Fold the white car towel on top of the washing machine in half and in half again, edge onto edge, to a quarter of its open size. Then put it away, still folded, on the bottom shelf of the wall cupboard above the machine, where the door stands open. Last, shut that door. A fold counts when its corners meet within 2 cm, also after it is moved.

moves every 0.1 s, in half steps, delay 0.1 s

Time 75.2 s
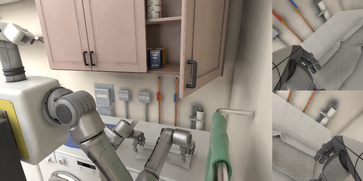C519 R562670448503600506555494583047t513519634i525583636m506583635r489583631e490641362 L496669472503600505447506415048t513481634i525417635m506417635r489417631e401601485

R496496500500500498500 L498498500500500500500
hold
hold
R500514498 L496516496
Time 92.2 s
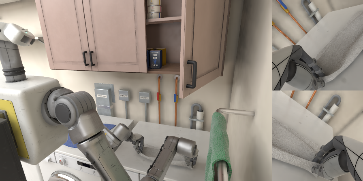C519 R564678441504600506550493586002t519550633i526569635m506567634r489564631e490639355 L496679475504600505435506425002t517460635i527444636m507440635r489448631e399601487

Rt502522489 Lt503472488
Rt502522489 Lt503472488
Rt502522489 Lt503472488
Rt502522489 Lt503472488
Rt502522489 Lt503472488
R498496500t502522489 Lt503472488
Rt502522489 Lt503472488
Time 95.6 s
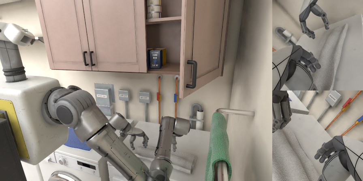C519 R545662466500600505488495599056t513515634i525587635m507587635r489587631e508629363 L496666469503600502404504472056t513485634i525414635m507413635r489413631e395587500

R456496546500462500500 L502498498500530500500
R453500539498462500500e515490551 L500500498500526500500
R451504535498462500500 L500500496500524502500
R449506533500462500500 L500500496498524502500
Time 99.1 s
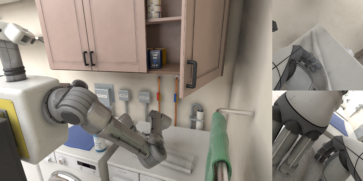C519 R510683494497600501410497544056t513515634i525587635m507586635r489587631e510625402 L500681471501600499406501534056t513485634i525414635m507413635r489413631e406578494

R498502498500498500500 L488514477e484538500
Rm500501500 L486510475e486534499
Rt500501501 L488504481e486524501
hold
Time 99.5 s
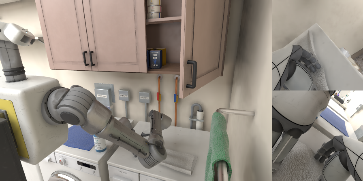C519 R510683494497600501410497543055t513515634i525587635m507586635r489587631e510625403 L498683466501600499406501534056t513485634i525414635m506413635r489413631e402586494

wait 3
Rm500501501
R496504500t500499500 L496504496i500499501
R496506500 L496506496
hold
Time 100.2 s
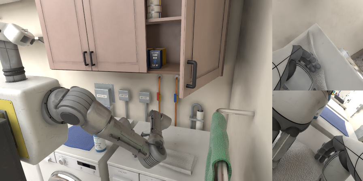C519 R510683494497600501410497544055t513515634i525587635m507587636r489587631e510625403 L498683466501600499406502534056t513485634i525414635m506413635r489413631e400588494

R498506498 L496506496i500499500
Ri499500501 Lm500500501
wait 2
Rt500502500i500497500m500497500r500498500 Lt500498500i500503500m500502501r500502500
R494506501t501505500i500494500m500495500r500495500 L492506497t501495500i500505500m500505500r500505500
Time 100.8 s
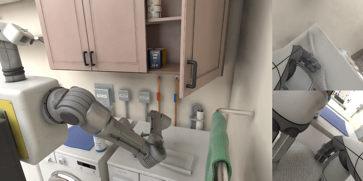C519 R509683494498600501410497543055t513515634i524586636m507587636r489587631e510626403 L498684466502600499406502534056t513485634i525414636m506414635r489413631e400588494

R492508501i500494499m500495500 L490506499i500505500
R490508503i500493499m500495500r500495500 L488508501t501495500i500506500m500505500r500505500
R490506503500500502500i500493500m500495500r500495500 L488508501t501496500i500506500m500505500r500505500
R490506503i500495500m500495500r500495500 L488506501498500498500t501496500i500506499r500505500
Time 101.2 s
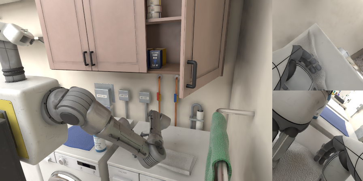C519 R508684494498600501410497543049t513515634i525579635m507581635r489582631e510626403 L497684466502600500406502534047t513481634i525419636m506417635r489418631e400589495

R490506501502500504500t501505500i500495500m500495500r500495500 L486508501t501496500i500507499m500504500r500505500
R490508501t500501500i500494500m500495500r500495500 L486508501m500504500r500505500
R490508501i500494500m500495500r500495500 L486508501t501497500i500504500m500504500r500505500
R490508501i500494500m500495500r500495500 L488508499t500497500i500504500m500504500r500505500
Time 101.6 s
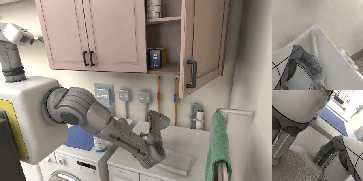C519 R507683495497600502410496543044t513514634i525573636m507575635r489575631e509626403 L495684467503600499406503534036t514476634i525426635m506422635r489425631e397590496

R490508503i500493500m500495500r500495500 L488508501m500504501r500505500
R488506503500500504500i500494500m500495500r500495500 L486508501t500498501i500504500r500505500
R488506503i500493500m500495500r500495500 L486510501498498498500t500498501i500504501m501504501r500506500
R490508501i500493499m500495500r500495500 L486510501t500498501i500504500m501505500r500506500
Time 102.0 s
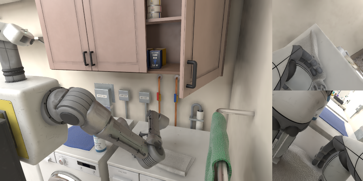C519 R506683495496600502410496544039t512512634i525566636m507568635r489569631e509627403 L494684467503600499406503534028t515471634i525429635m506425635r489429632e396590497

R490508501i500493499m500495500r500495500 L484510502t500497501i500506500m500505500r500506499
R488508503502500504500i499493499m500495500r500495500 L484510502t500497501i500507500m500505500r500507499
Rm500495500r500495500 L486510501t500497500m500505500r500507499
Ri500495500m500496500r500495500 Lt501496500i500508499m500505500
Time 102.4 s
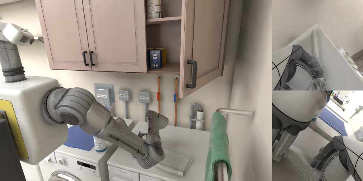C519 R504683496496600502410495544032t512512634i525559635m507562635r489563631e508627404 L493684468505600499406505534019t516467634i525433637m506430636r489434632e393592499

R496508500i500495500m500495500r500495500 Lt501496500i500508499m500506500r500504499
Ri500494499m500495500r500495500 Li500504499m500506500r500501499
R496508500i499494499m500495500r500495500 Lt500498499i499506498m500502499r500502499
Rm499495500r500495500 Lt501489497i498511497m500505498r500503499
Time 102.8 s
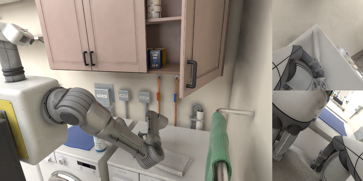C519 R504683496496600502410495544028t512512634i525554636m507557635r489557631e508627404 L492683468505600498406505534016t516466635i526436637m506432637r489435632e393592499

Rm499494500r500495500 Lt502481494i497515495m500507497
Rt502517499i499496499m499497499 Lt503476492i497517494m500509497r500504499
R498506500t503526497i498493497m500495497 L492510499t502477492
R498504500t504533494i497489495m500493496 L492508499t502479492
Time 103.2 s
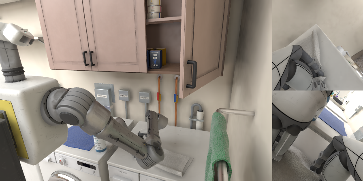C519 R504683496496600502410495544020t513515634i524550634m506553636r489551632e508627404 L492683468505600498406505534010t516463634i525440636m506433636r489435632e393592499

R498502500t503527494 L492506499t502480493
Rt502521495m499493498 Lt502480493
Rt502520495i497492496 L494506499500500500500t502480493
Rt502520495 Lt502480493
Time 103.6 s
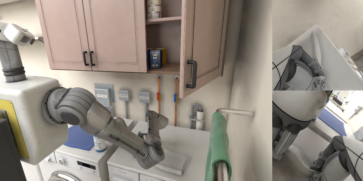C519 R504683496495600503410494544003t515529633i525547633m506550635r489551631e508627404 L492683468505600498406505534009t517462634i525441636m507433636r489436632e392592499

Rt502521494 Lt502480493i498513495
Rt502521494 Lt502480493r500504499
R498498498t502521494i496493496 L494502499t502480493
R498476498500500502500t502521495 L494480499t502480493
R498450500t502520494i496492496 L494454499500500500500t502480493
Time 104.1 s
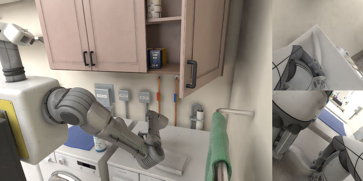C519 R504683496495600503410494544002t515531633i524549634m506550635r489551631e508627403 L492683468505600498406505534008t517462634i525441636m507434636r489436632e392592500

R498422500502500504500t502519494i498490495 L496424496498500498500t502480493i497513495m500506498
R496406500t501518494m500494496 L494408497t502480493r500504499
R494400501500500504500t501518494i498488495 L494400497498500496500t502480493
R492400503501500506500t501518494i496490496 L490402499498500496500t502480493i497514495
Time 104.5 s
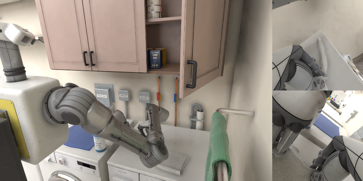C519 R503668496493600504410492544001t516533633i526549634m506551635r489551631e512624402 L492668468506600498406506534006t517461634i525441636m507437635r489437632e389584505

R492400505505500512500t501518494 L486404503497500492500t502480492r500504498
R488402505508500517500t501518494i499489495 L482404504495500488500t502479492i497515494e463452534
R486404505508498519500t501519494 L478406506492500485500t502479492m499506498
R482402506508498521500t501519494 L476406506492500485500t502479492
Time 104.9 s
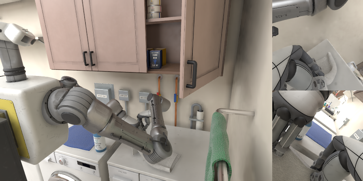C519 R501648497484598507412483544001t516533633i523550634m507551635r489551631e516620402 L490648469513599495407514533006t517461634i525441636m507437635r489438631e383575512

R483402508508500521500t501519494 L475406506492500485500t502479492
R481404508508500521500t501518494 L473406507492500485500t502479492r500503499
R477406508508500521500t501518495 L469408509492500485500t502479492m500506497
R469406511508500519500t501518495 L465410511494500484500t502479492
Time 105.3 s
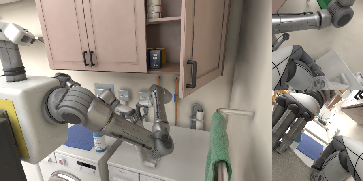C519 R497629499470595512415468542002t516533633i523551635m507551635r489551631e518617404 L485629471524597490409526532006t517461634i525441636m506437636r489438631e373569518

R463408516508500517500t501518495 L459414514495500486500t502479492
R459416516508500517500t501518494 L455420516495500486500t502479492
R463430514508500515500t501517494e491498531 L459434514495500488500t502479493
R471448509505500512500t501517494 L469452509495500492500t502479493
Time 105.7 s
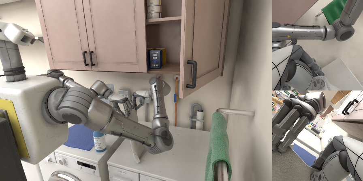C519 R490612502459590517420456540002t516534633i523552635m507552636r489551631e519614408 L478612474533593487412536531005t517460634i525441636m506437636r488438632e360563522

R484472504t501517494 L484472504t502480493
R494488501t501517494 Lt502480492i497516494
Rt501517494 L498500496t502480492
Rt501517494 Lt502480492
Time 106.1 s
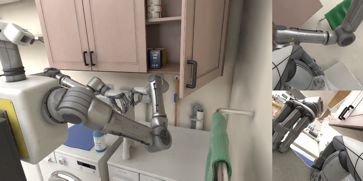C519 R488607503456588518421452539002t516534633i523552635m507552636r489551631e518615411 L476607475535592485413538530005t517460634i525440637m506437636r488438631e355560524

Rt501517494 Lt502480492i498517493
Rt501517494 Lt502479492
Rt501517495 Lt502479492
Rt501518495 Lt502479492
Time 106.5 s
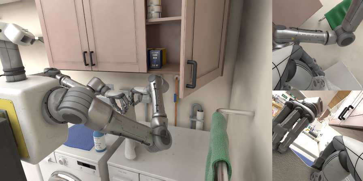C519 R487607503456588518421452539002t516534633i523551635m507552635r489551631e518615411 L475607475535592485413538530005t517460634i527441636m506437636r488438632e355560524

Rt501518495 Lt502479492
Rt501517494 Lt502479492i495515494
Rt501517494 Lt502479492
Rt501517494 Lt502479492
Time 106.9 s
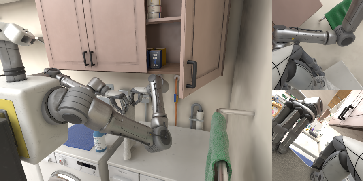C519 R488607503456588518421452539002t516534633i523552635m507552636r489551631e518615411 L475607475535592485413538530005t517460634i526441637m506437636r488438632e355561524

Rt501517494 Lt502479492
Rt501517494 Lt502479492
Rt501517494 Lt502479492
Rt501517495 Lt502479492
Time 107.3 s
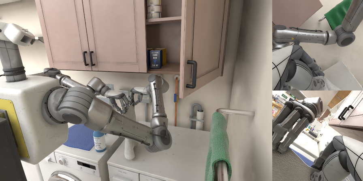C519 R488607503456588518421452539002t516534633i523552635m507552635r489551631e518615411 L475607475535592485413538530005t517460634i525441637m506437636r488438632e355560524

Rt501517495 Lt502479492
Rt501517495 Lt502479492
Rt501517494 Lt502479492
Rt501517494 Lt502479492
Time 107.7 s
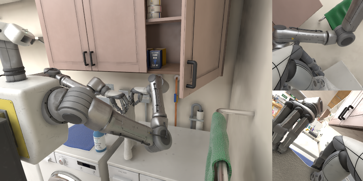C519 R488607503456588518421452539002t516534633i523552635m507552636r489551631e518615411 L475607475535592485413538530005t517460634i525441637m506437636r488438632e355560524

Rt501517494 Lt502479492
Rt501517494 Lt502479492
Rt501517495 Lt502479492
Rt501517495 Lt502479492
